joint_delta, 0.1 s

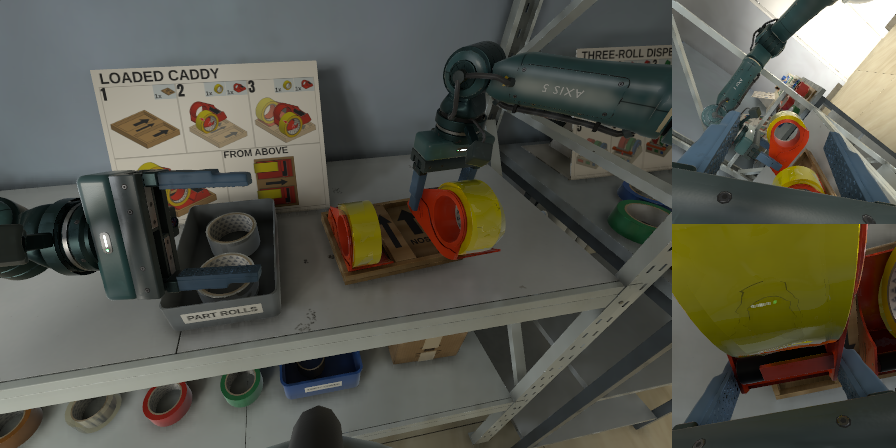R joints 104 36 -102 80 -78 87 -149, 544 -204 98, 2 1 -100, -20 98 1, 75. L joints 37 66 -36 132 147 -37 50, 333 72 225, 2 -100 0, -41 -1 -91, 80. Torso joints 363. Base. Head -3 40. Camera 114 -4 411, 76 -4 -64, -5 -100 0

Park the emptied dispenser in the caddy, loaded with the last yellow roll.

R499491500486502506493484 L499500501500501500499500 B500500500 E500500
